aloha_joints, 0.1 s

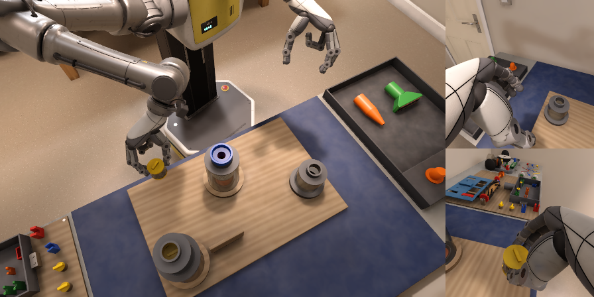R joints -28 125 29 122 -101 94 -18, 436 -494 975, 40 -16 -90, -36 -93 1, 36, tips 14 24 134, 25 76 136, 7 75 135, -11 46 60. L joints 111 41 -72 128 72 -96 152, 539 -78 1115, 26 -43 -87, -86 -51 0, 71, tips 11 -7 134, 25 -95 136, 7 -95 135, -11 -43 71. Torso joints 590. Camera 787 -549 1626, -36 29 -88, 67 74 -3
[1.941, 0.709, -1.260, 2.233, 1.254, -1.678, 2.653, 0.69, 0.011, -0.007, 0.134, 0.025, -0.095, 0.136, 0.007, -0.095, 0.135, -0.011, -0.043, 0.071, -0.484, 2.184, 0.500, 2.135, -1.765, 1.646, -0.318, 0.34, 0.014, 0.024, 0.134, 0.025, 0.076, 0.136, 0.007, 0.075, 0.135, -0.011, 0.046, 0.060, 0.590]

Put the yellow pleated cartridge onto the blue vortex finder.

[1.942, 0.709, -1.259, 2.232, 1.255, -1.678, 2.652, 0.69, 0.012, -0.007, 0.134, 0.025, -0.095, 0.136, 0.007, -0.094, 0.135, -0.011, -0.043, 0.071, -0.484, 2.283, 0.568, 2.086, -1.672, 1.623, -0.368, 0.20, 0.014, 0.037, 0.132, 0.025, 0.069, 0.134, 0.007, 0.069, 0.133, -0.011, 0.046, 0.061, 0.589]
